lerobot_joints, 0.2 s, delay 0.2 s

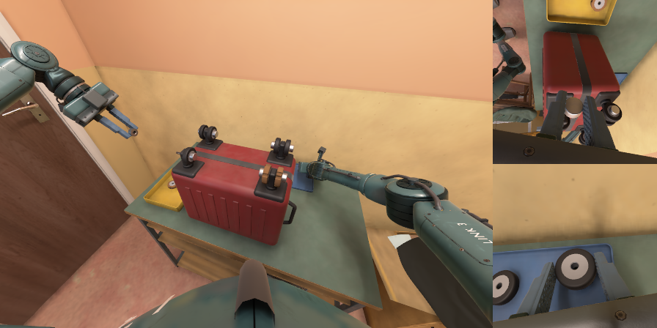R joints 69 22 -107 39 31 -19 -99, 743 -276 44, 80 -6 -60, -10 -99 -4, 48. L joints 91 59 -71 66 116 -97 -98, 528 357 355, 7 -56 -82, 92 -29 28, 21. Torso joints 375. Base. Head 2 41. Camera 114 3 592, 76 3 -65, 3 -100 0
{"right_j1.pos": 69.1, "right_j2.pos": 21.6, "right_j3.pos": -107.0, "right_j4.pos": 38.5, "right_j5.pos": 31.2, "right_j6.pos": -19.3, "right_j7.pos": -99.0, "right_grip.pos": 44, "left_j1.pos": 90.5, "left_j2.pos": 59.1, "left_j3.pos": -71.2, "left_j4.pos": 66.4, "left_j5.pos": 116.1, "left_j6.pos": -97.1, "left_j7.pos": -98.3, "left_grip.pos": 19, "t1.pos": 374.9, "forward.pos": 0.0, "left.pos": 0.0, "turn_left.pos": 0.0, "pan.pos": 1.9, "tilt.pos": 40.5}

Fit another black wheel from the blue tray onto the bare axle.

{"right_j1.pos": 82.0, "right_j2.pos": 31.8, "right_j3.pos": -107.6, "right_j4.pos": 59.7, "right_j5.pos": 47.4, "right_j6.pos": -30.7, "right_j7.pos": -99.3, "right_grip.pos": 35, "left_j1.pos": 90.6, "left_j2.pos": 59.1, "left_j3.pos": -71.2, "left_j4.pos": 66.4, "left_j5.pos": 116.1, "left_j6.pos": -97.2, "left_j7.pos": -98.3, "left_grip.pos": 0, "t1.pos": 374.2, "forward.pos": 0.1, "left.pos": 0.1, "turn_left.pos": 0.0, "pan.pos": 1.9, "tilt.pos": 40.5}
